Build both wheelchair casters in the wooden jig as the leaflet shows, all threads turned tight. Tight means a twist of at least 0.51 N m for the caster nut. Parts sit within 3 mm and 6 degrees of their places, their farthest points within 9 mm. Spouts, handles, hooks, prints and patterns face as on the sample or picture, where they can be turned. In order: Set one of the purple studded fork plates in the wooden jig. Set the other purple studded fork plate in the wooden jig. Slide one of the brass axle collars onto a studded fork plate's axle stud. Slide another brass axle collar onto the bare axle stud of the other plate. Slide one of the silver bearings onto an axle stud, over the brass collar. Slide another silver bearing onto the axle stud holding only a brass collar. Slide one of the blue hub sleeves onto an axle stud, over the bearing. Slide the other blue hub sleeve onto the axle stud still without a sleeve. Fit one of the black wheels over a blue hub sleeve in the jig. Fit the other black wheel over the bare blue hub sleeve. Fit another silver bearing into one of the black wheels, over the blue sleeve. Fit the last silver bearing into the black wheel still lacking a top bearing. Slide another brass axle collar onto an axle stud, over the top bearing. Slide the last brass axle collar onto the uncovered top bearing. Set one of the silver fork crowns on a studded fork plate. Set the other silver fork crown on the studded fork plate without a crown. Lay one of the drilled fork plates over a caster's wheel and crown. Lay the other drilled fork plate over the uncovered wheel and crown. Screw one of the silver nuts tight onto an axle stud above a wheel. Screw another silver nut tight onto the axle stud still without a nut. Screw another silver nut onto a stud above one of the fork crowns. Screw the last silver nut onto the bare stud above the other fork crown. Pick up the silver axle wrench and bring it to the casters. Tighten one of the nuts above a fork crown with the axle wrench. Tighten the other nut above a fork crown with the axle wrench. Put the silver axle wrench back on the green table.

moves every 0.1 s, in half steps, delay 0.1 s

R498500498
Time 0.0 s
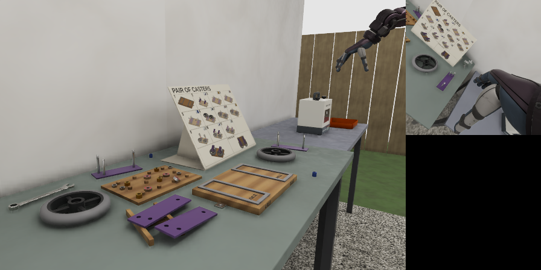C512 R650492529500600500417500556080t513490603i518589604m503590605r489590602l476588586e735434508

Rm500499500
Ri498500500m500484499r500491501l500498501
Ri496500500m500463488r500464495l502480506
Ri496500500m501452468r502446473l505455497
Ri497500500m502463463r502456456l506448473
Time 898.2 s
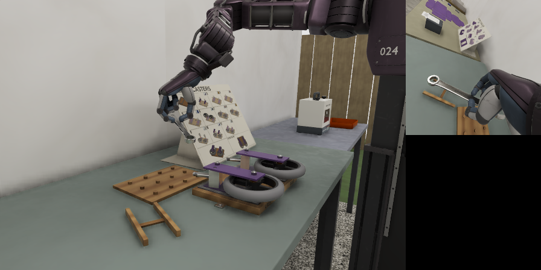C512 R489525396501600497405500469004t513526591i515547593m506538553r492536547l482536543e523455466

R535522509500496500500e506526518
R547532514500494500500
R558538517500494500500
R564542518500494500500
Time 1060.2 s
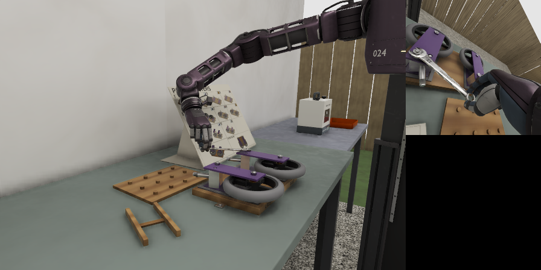C512 R504552450502600497539497408012t513526604i520551605m506552605r491536547l482535542e543476494

hold
hold
hold
R497500510500506502500
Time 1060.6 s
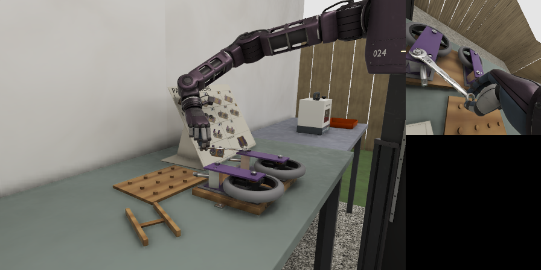C512 R504552451502600497536497407012t513526604i520551605m506552605r491536547l482535542e544476496

R496500518500514502500
R496498524500520500500
R496498526502520500500
R498500518
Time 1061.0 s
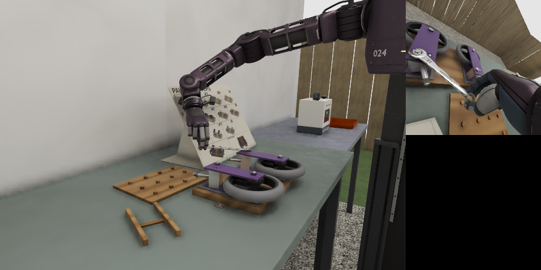C512 R503552455501600497526497404012t513527604i520552605m506552605r491536547l482535542e546476499

R499500508
R500500502500502500500
R500498502
hold
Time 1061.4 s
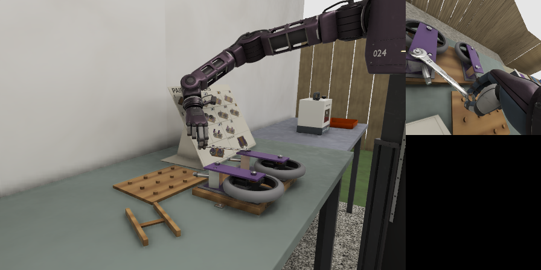C512 R503552456501600497522497403012t513527604i520552605m506552605r491536547l482535542e546475501

R500498500500498502500
R501500494500494502500
R501500490500490500500
R501498488500490500500
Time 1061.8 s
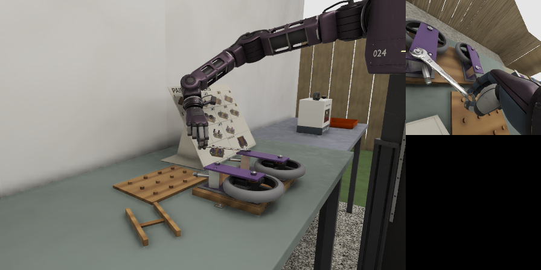C512 R503552456501600497525497403012t513526604i520551605m506552605r491536547l482535542e546475501

R501498488502492502500
R501498488504494502500
R499498490
R497498492496498498500
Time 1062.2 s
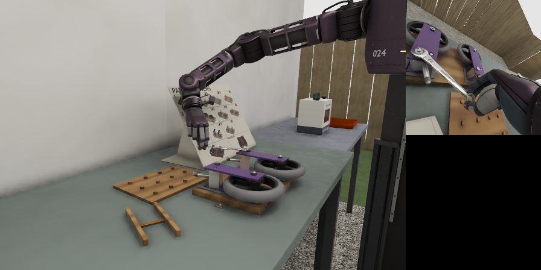C512 R503552454500600499530499405012t513526604i520551605m506551605r491536547l482535542e545476498

R495498494494498499500
R495500494498498500500e499514492
R497498494502498502500e500510496
R500498496
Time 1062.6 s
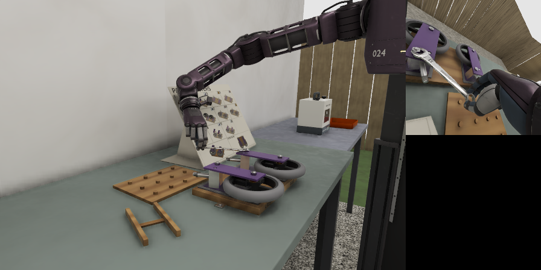C512 R501552453501600497531497405012t513526604i519551605m506551605r491536547l482535542e545477497

hold
hold
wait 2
R498498498
R496498496
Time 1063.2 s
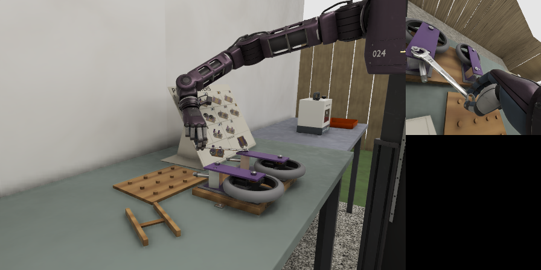C512 R501552452501600497531497405012t513526604i519551605m506551605r491536547l482535542e545478497

R495500492
R495500490500498500500
R495498486500496500500
R500498476500486500500
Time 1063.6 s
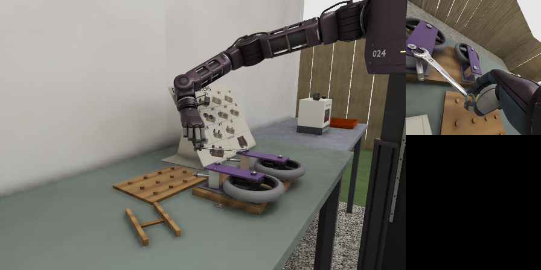C512 R499552451501600497532497405012t513526604i519551605m506551605r491536547l482535542e544479494

R509498465500476500500
R514498457502470500500
R520498452502468500500
R524498452500466500500t501516495i499491497
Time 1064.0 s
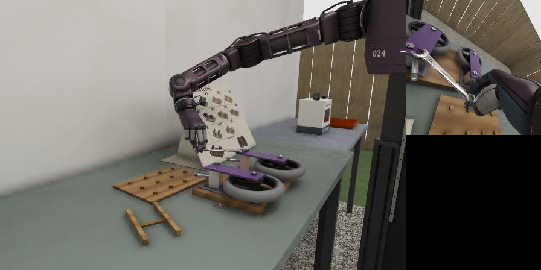C512 R501552443502600498550498414012t513526604i519551605m506551605r491536547l482535542e541480485

R528498453500464500500
R530498455500464500500
R532500457500464500500
R536500459500466500500e493496466
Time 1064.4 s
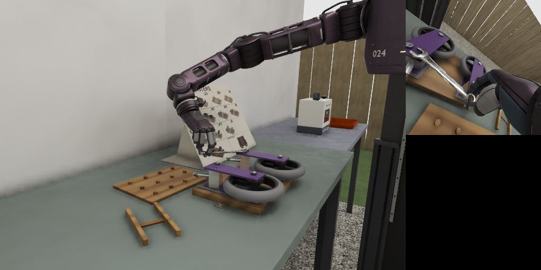C512 R506552434502600498569497427013t513525604i520551605m506551605r491536547l482535542e540481478

R539498460500466500500
R541498464500466500500
R543498466500464500500
R545498468500464500500e496490476
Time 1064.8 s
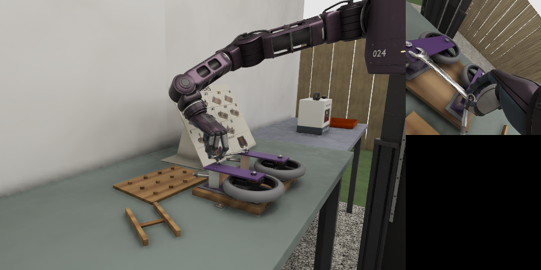C512 R514552427502600499584497446013t513525604i520550605m506551605r491536547l482535542e539480472

R548498472500466498500e494484474
R548498474500466498500e496486478
R550500477500466500500e496486480
R553498481500466500500e494482478
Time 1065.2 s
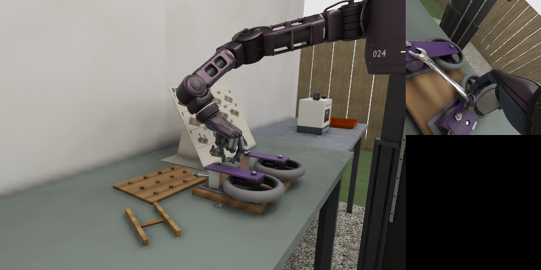C512 R523552421503600499595497469013t513525604i520550605m506551605r491536547l482535542e538478468

R553498483500466500500
R549498488500468500500t502517494i499493497
R543500492500472500500
R528498499500482500500
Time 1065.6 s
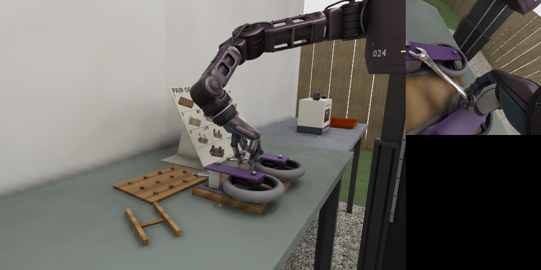C512 R534552418503600500600497495012t513525604i520551605m506551605r491536547l482535542e537475464

R513498507500490500500
R505498510
R503500508
hold
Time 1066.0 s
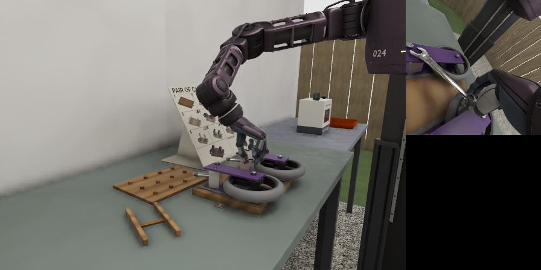C512 R535552420503600500600497499012t513526604i520551605m506551605r491536547l482535542e537474465

R502498502
R502498500
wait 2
R504498500
R508498499500498500500
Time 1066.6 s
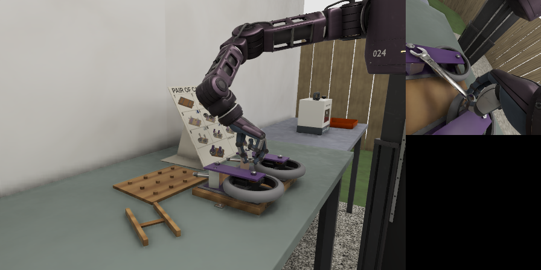C512 R535552420503600500600497499012t513526604i520551605m506551605r491536547l482535542e537474465

R510498497500496500500
R512498497500494500500
R510498499
R506498503
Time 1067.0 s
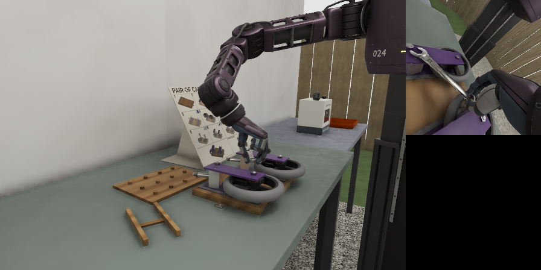C512 R537552420503600500600497502012t513526604i520551605m506551605r491536547l482535542e537474465

R505500506500498500500
R503500506
R501500506
R501498506
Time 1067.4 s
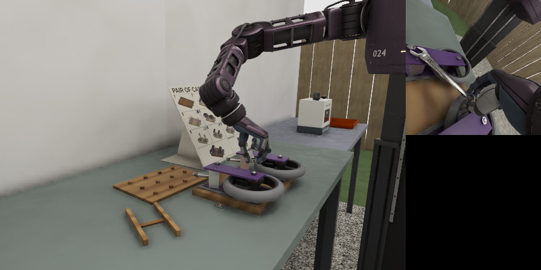C512 R537552421503600500600497503012t513526604i520551605m506551605r491536547l482535542e537474466

R503498506
R502498504
hold
R502500502
hold
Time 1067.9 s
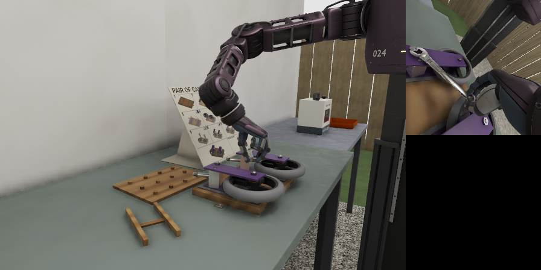C512 R537552422503600500600497503012t513526604i520551604m506551605r491536547l482535542e537474467

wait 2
R506498503502498500500
R509498507502494500500
R509498509500494500500
R509500511500494500500
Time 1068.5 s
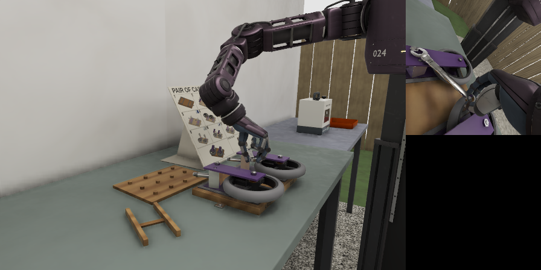C512 R537552422503600501600497505012t513525604i520551604m506551605r491536547l482535542e537474467

R505500510500498500500
R499500508500502500500
R495500507500506500500
R494500505502506500500
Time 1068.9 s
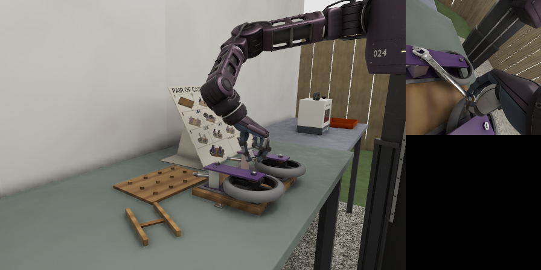C512 R538552423503600500600497506012t512525604i520551604m506551605r491536547l482535542e537474469

R498500504502504500500
R500500502
hold
hold
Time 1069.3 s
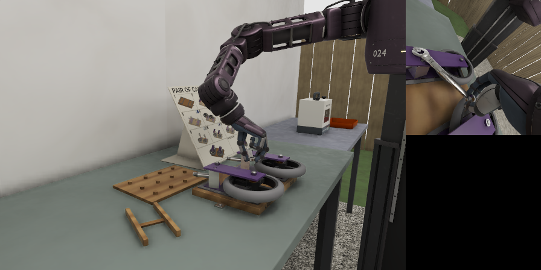C512 R536552423503600500600497503012t513525604i520551604m506551605r491536547l482535542e537474469

hold
hold
R506500503501500508500e499486506
R508498503499498514500e497480510
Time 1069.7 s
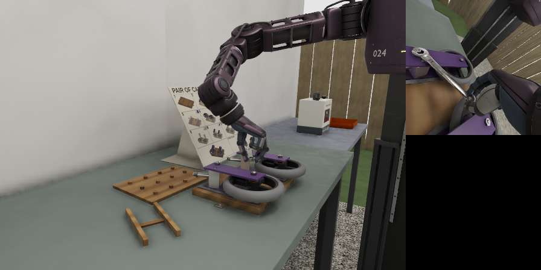C512 R536552423501600500600499503012t513525604i520551604m506551605r491536547l482535542e537473469

R508498503499498514500e497482508
R508498501499498510500t503518494i499494498
R506500501502496496500
R504498502502496482500
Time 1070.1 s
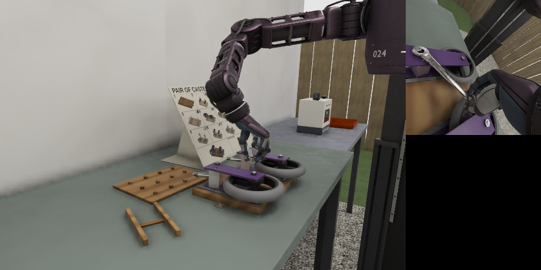C512 R537552423495600499600505504013t513525604i520550604m506550604r491536547l482535542e537471470

R502500502501498472500e501518470
R500500502501502472500e501506462
R498500502501504486500
R498500502500504502500
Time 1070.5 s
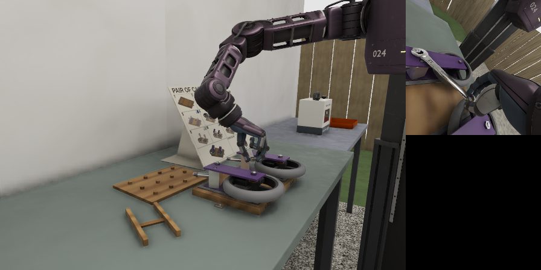C512 R537552423512599500599488505013t513525604i520551604m506550605r491536547l482535542e537473465

R504500504501502512500
R508498503501498516500
hold
R504498504500500504500
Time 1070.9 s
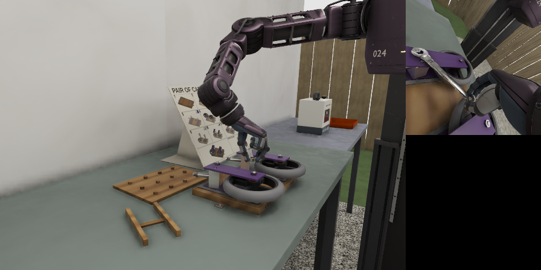C512 R537552423504600500600496504013t513525604i520551604m506550605r491536547l482535542e537471466

hold
hold
hold
R498500502501504508500e498490500
R494500503499506514500
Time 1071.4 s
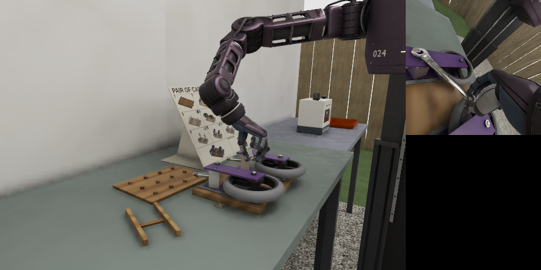C512 R537552423503600500600497504013t513525604i520551604m506550605r491536547l482535542e537470466

R498500504499504514500
R504500504499500510500
R506498499502498496500
R504498498502498482500
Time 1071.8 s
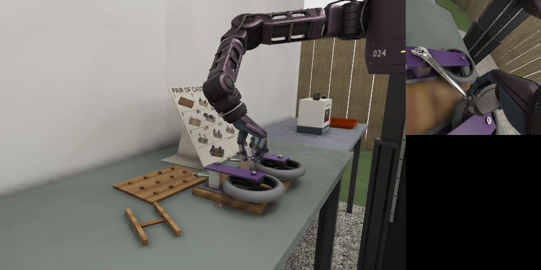C512 R536552424495600500600505501013t513525604i520551604m506550605r491536547l482535542e536467468

R500500498502500474500
R496500500500502474500
R496498500499504486500
R500498500500504502500
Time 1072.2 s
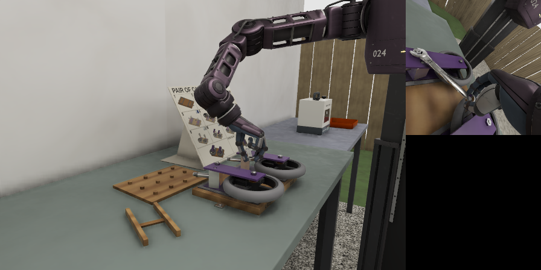C512 R536552424510599501599490502012t513525604i520551605m506551605r491536547l482535542e537473465

R504498500501502512500i499494498m499491495e496480504
R506498499499498516500
R506498499499498512500
hold
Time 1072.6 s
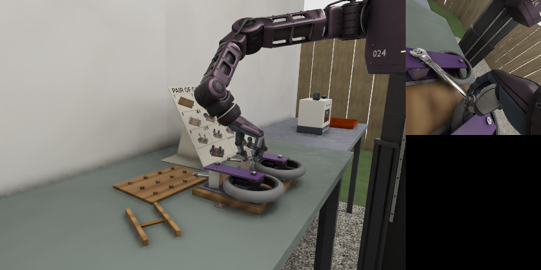C512 R536552424505600500600495501012t513526604i520551605m506551605r491536547l482535542e537470465

hold
R494500501500506500500
R484500501500514500500
R478498504500520500500
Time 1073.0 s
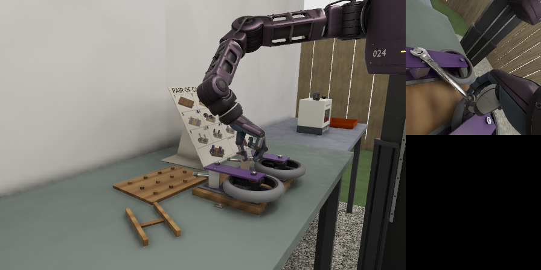C512 R535552424503600500600497498012t513526604i520551605m506551604r491536547l482535542e537470467

R474498504500522500500
R472500506500524500500
R472500506500524500500
R471500509500524502500
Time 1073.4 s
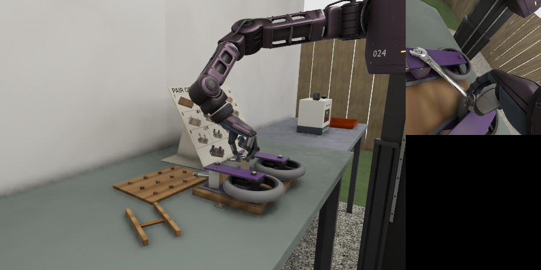C512 R530552425504600499599496485012t513527604i521552605m506552605r491536547l482535542e537471468

R475498508500520502500
R484498505500512502500
Rt501514495i498491498m499488495
hold
